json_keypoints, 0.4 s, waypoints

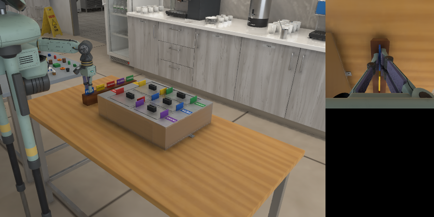R 579 114 86, 0 0 -100, 1 100 0, 3. Base. Camera -286 -1261 750, 66 61 -44, 68 -73 2
{"arm": {"points": [579.7, 114.9, 205.9, 579.1, 102.9, 85.9, 579.3, 126.0, 85.8]}, "base": [0.0, 0.0, 0.000]}

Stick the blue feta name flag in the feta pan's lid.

{"arm": {"points": [581.3, 109.1, 245.8, 580.8, 98.9, 125.9, 581.2, 118.9, 125.8]}, "base": [0.0, 0.4, 0.000]}
